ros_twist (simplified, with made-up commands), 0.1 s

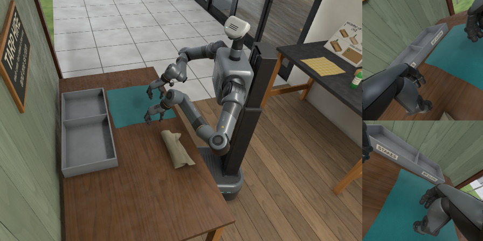R 490 -40 119, -1 0 -100, 100 -3 -1, 44, tips 17 16 124, 26 77 125, 6 77 124, -15 77 121. L 485 179 121, -2 -1 -100, -100 4 2, 44, tips 17 -17 124, 26 -77 125, 6 -77 124, -15 -77 121. Base. Camera 437 1238 1129, -7 -72 -69, -100 3 7

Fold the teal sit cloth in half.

right_twist: {linear: {x: 0.162, y: -0.211, z: -0.013}, angular: {x: 0.04, y: 0.01, z: 0.32}}
right_gripper: {position: 0.045}
right_thumb: {thumb_x: 0.000, thumb_y: 0.000, thumb_z: 0.000}
right_index: {index_x: 0.000, index_y: 0.000, index_z: 0.000}
right_middle: {middle_x: 0.000, middle_y: 0.000, middle_z: 0.000}
right_ring: {ring_x: 0.000, ring_y: 0.000, ring_z: 0.000}
left_twist: {linear: {x: 0.068, y: -0.118, z: -0.012}, angular: {x: 0.00, y: 0.01, z: 0.31}}
left_gripper: {position: 0.044}
left_thumb: {thumb_x: 0.000, thumb_y: 0.000, thumb_z: 0.000}
left_index: {index_x: 0.000, index_y: 0.000, index_z: 0.000}
left_middle: {middle_x: 0.000, middle_y: 0.000, middle_z: 0.000}
left_ring: {ring_x: 0.000, ring_y: 0.000, ring_z: 0.000}
cmd_vel: {linear: {x: 0.000, y: 0.000}, angular: {z: 0.00}}
